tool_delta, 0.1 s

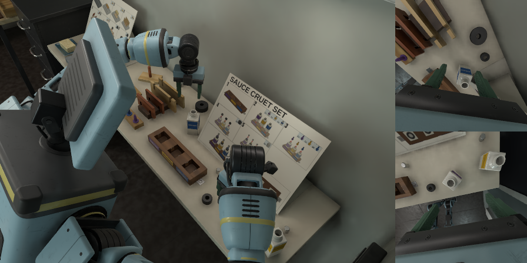R 112 723 391, -1 100 1, 63 1 -77, 110. L -24 749 893, 0 100 0, 99 0 -13, 66. Base. Camera 897, 1 73 68, 100 -1 0

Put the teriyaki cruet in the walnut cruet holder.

R500500500 L500500500 B500500500
